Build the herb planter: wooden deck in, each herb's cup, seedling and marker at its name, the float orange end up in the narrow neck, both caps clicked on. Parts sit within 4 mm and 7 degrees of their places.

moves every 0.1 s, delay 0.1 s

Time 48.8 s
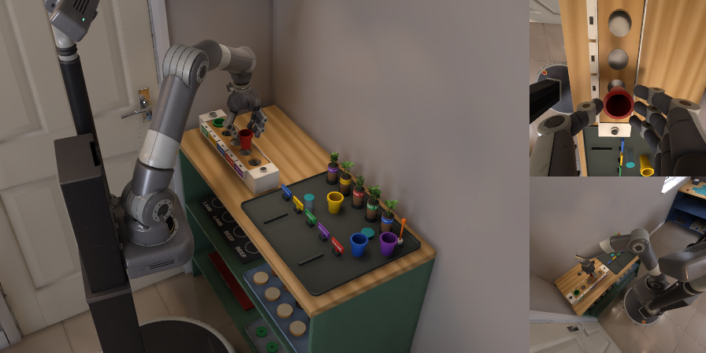C539 R483790671503600501587497549051t500463676i530534678m500538678r470533678e449679586

hold
hold
hold
hold
R500509499
R500520499
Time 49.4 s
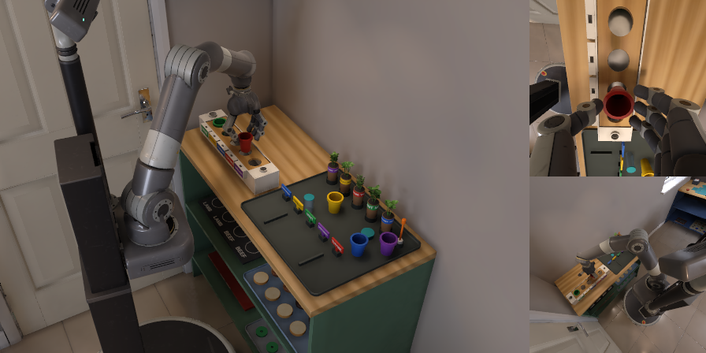C539 R483792671503600501587497549051t500463676i530534678m500538678r470533678e450680586

R499527500
R499526500e510508508
R500520500
R501513499
R499506499
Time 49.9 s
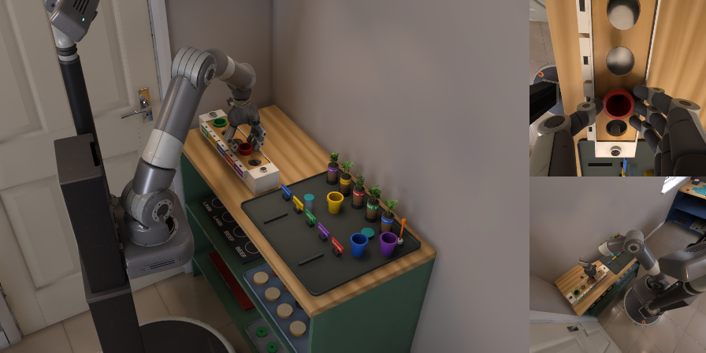C539 R483804671503600501587497549051t500463676i530534678m500538678r470533678e454683590

hold
R500500500
hold
Rm500496500
Rt500501500m500499500
